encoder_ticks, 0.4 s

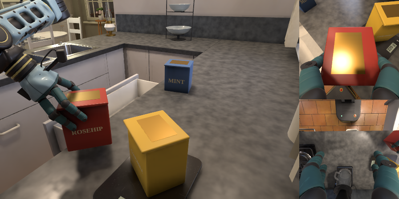R joints 130 3 -107 62 131 -98 -34, 475 13 1196, 0 0 -100, 0 100 0, 112, tips 19 -66 131, 19 66 131, -19 66 131, -19 -66 131. L joints 126 61 -122 131 -113 94 24, 457 304 1041, 42 45 -79, 73 -68 1, 94, tips 19 59 131, 19 -52 132, -19 -51 132, -19 52 133. Torso joints 702. Camera 834 44 1283, -47 75 -46, 85 52 -2
3524,2082,835,2755,3539,937,1661,112,19,-66,131,19,66,131,-19,66,131,-19,-66,131,3479,2738,656,3538,765,3113,2317,94,19,59,131,19,-52,132,-19,-51,132,-19,52,133,702

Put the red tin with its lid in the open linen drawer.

3525,2081,836,2752,3540,934,1660,112,19,-66,131,19,66,131,-19,66,131,-19,-66,131,3531,2950,617,3473,691,3161,2177,80,18,37,135,19,-20,132,-19,-25,133,-19,49,134,700
